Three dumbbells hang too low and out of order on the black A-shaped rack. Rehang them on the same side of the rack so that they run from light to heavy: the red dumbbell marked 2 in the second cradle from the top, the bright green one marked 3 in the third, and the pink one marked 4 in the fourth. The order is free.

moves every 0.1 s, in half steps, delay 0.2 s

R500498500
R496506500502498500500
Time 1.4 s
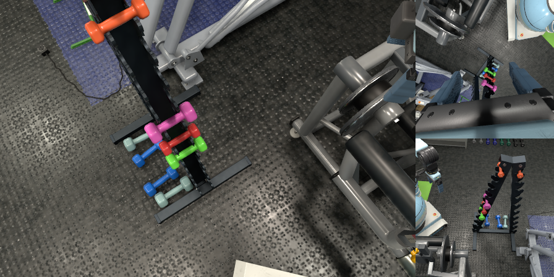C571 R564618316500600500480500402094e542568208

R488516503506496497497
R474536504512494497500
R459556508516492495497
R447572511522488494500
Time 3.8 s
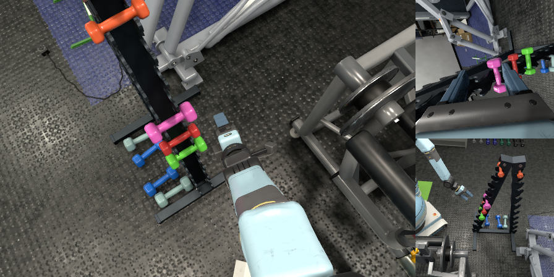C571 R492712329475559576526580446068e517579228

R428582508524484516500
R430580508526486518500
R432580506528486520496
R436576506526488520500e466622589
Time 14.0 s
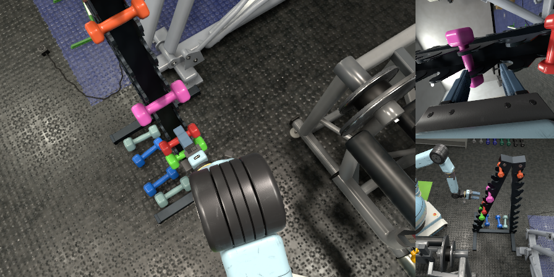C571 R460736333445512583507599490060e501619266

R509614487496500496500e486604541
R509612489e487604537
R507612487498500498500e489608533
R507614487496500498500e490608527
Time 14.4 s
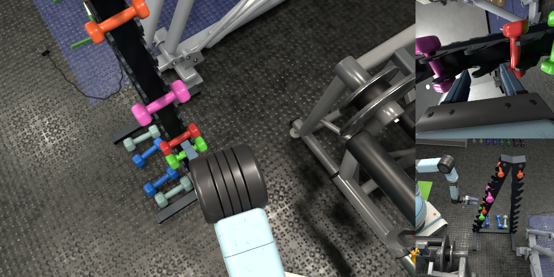C571 R462761330446515583508599487060e498641277

R507612487496500498500e492606523
R507610487496500496500e493606517
R507604487e495600512
R507594489498502498500e497590508
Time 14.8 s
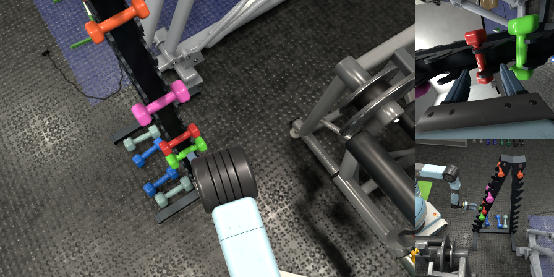C571 R464785328446518582509598485060e496664283

R505568491498502498500
R504542496
R502518498
hold
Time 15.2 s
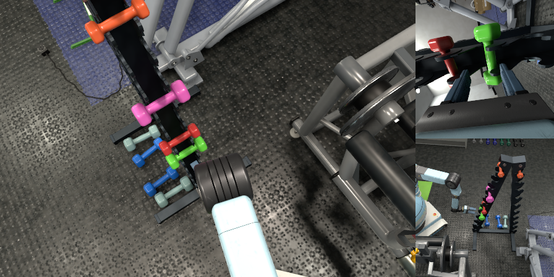C571 R465804326447520582511598484060e495682284

hold
R495498509
R488502521498500500500
R477506536
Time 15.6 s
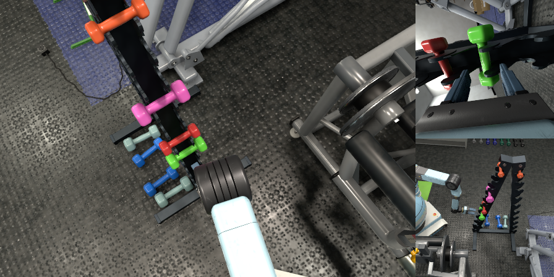C571 R465808325447520582511598483060e495685284

R468508549
R461512558e494514499
R459514560498498500500e496518498
R465512555e494518499
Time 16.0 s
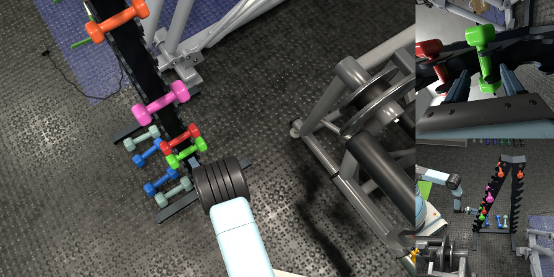C571 R461809331447521582511598482060e493686284

R472508545e492516497
R479504534e496514498
R486504523
R493500513
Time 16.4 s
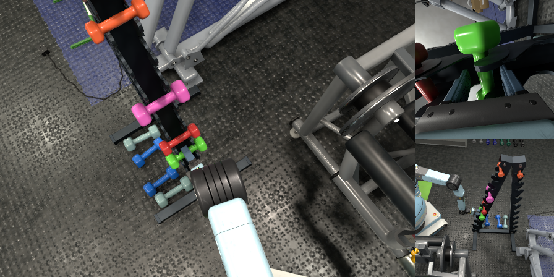C571 R453812344446521582511598482060e492690283

hold
hold
R502498498500500500460
R502498500500500500460
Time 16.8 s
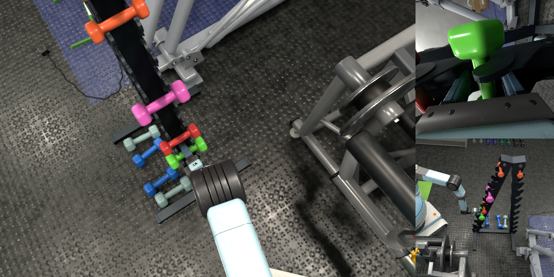C571 R451813348446521582511598482060e491691283

R500498500500500500460
R500498500500500500460
R500498500500500500460
R500498500500500500463
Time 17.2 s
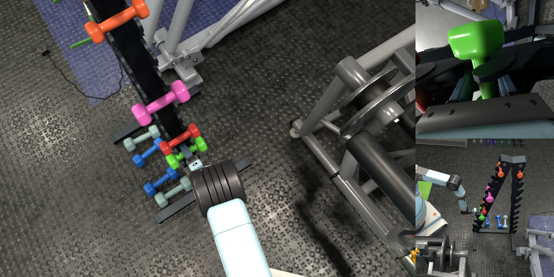C571 R451813348446521582511598482046e491691283

R500494502
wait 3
R500484502
R502472500
R504460496
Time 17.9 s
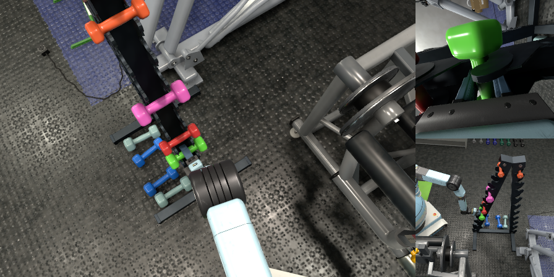C571 R451814347446522582511598481032e491691283

R507458489
R512454481
R518456474
R525458466e512466503
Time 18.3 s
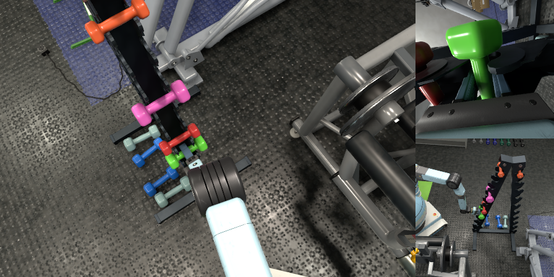C571 R451809346446522582511598481032e491686283

R530462455e514470503
R535456447e512464501
R535448445e510456499
R527424461502500500500e510436495
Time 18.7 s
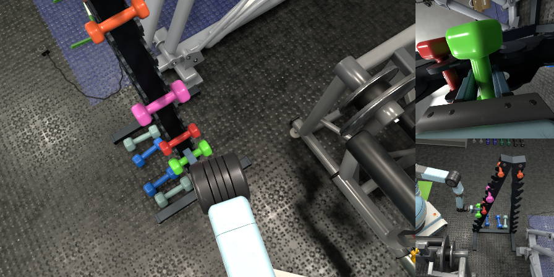C571 R457801337446522582511598481032e493677284

R512402481504500502500e509416489
R500386500e509404483
R493382511504500504500e508402479
R489380517e508402473
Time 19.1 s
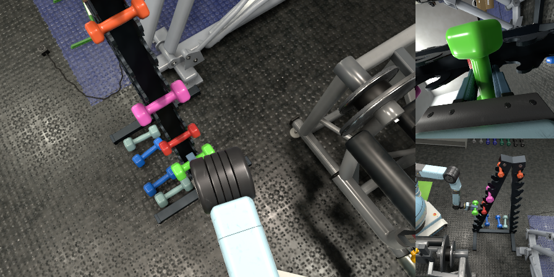C571 R462785330446520582511598483032e495664283

R489382517504500502500e507402469
R489382517504500502500e509406465
R489382515504500504500e511408463
R491382515504500504500e514410459
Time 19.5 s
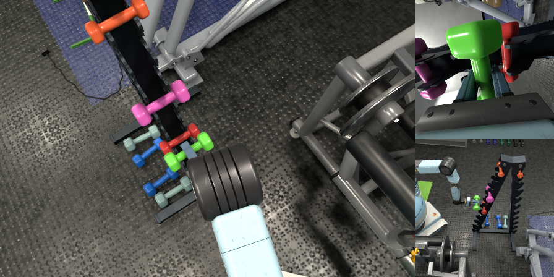C571 R460764333446518582510598485032e497643277

R491382515504500502500e514412457
R491382517504500502500e516414452
R489382515504500504500e516418450
R491382515504500504500e515422448
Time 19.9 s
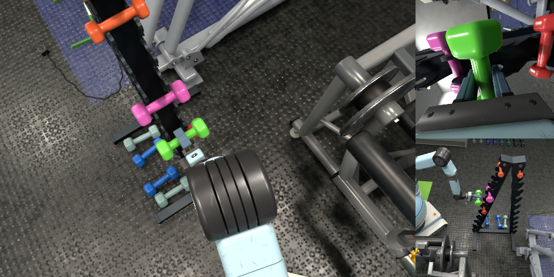C571 R458738337446515583508599488032e499623268

R491382515504500502500e517426444
R491382515504500502500e519428444
R489382515504500502500e519434442
R491382515504500504500e519438442
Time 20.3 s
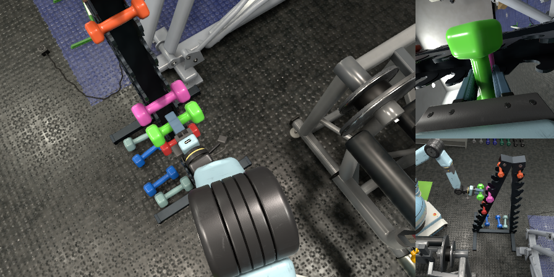C571 R455715341446512583506599490032e503606257

R491384515504500504500e519442442
R493392515e517450446
R493404513504500502500e516458452
R497426508e511472467
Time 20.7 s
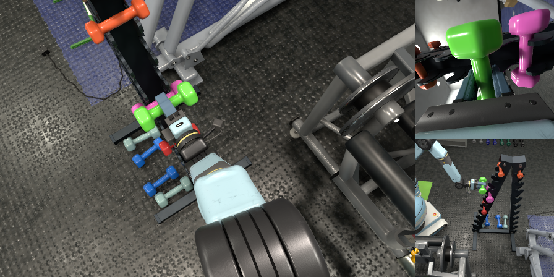C571 R453692344446508583504600493032e507592244

R498450504e506482479
R500472502e503492490
Re500498498
hold
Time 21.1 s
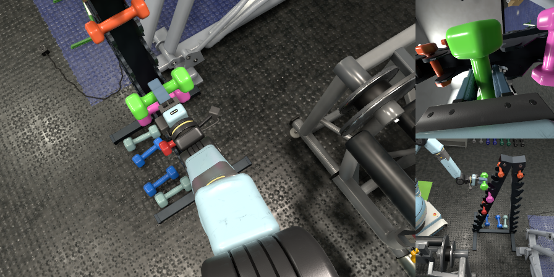C571 R452680346446507584504600494032e510586237

hold
R495496509
R486502521
R475510536500500502500
R470512545
